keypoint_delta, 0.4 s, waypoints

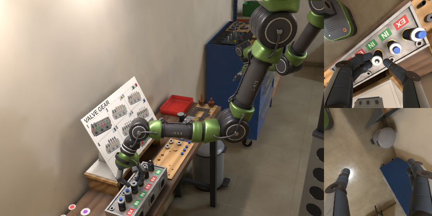R 438 908 1800, -12 96 26, -67 -27 69, 126, tips 0 -75 146, 12 74 147, -12 74 147. L -183 886 976, 7 100 0, -92 6 -38, 23, tips 0 20 145, 12 -21 147, -12 -20 146. Base. Camera 1867, -4 50 87, 100 8 0

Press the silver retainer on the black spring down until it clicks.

R500500500 L498491498490499499498501502t500502500i500499500m500500500 B500500500
